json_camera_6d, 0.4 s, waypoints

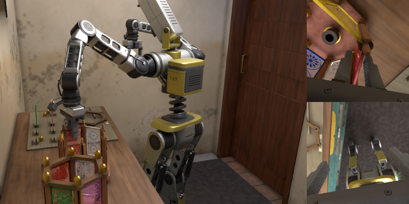R -126 -245 1776, -3 95 30, 72 -19 67, 110. L -310 125 1155, -4 95 30, -65 -25 71, 22. Base. Camera 633, 3 -95 -30
{"right": {"position": [-0.126, -0.245, 1.776], "rotation": [-0.692, -0.236, 0.683, 0.722, -0.187, 0.667], "gripper": 0.110}, "left": {"position": [-0.310, 0.125, 1.155], "rotation": [-0.757, 0.170, -0.632, -0.653, -0.250, 0.715], "gripper": 0.022}, "base": [0.000, 0.000, 0.000]}

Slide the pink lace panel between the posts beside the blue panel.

{"right": {"position": [-0.126, -0.245, 1.776], "rotation": [-0.692, -0.236, 0.683, 0.722, -0.187, 0.667], "gripper": 0.110}, "left": {"position": [-0.311, 0.099, 1.149], "rotation": [-0.757, 0.169, -0.632, -0.653, -0.250, 0.715], "gripper": 0.022}, "base": [0.000, 0.000, -0.001]}
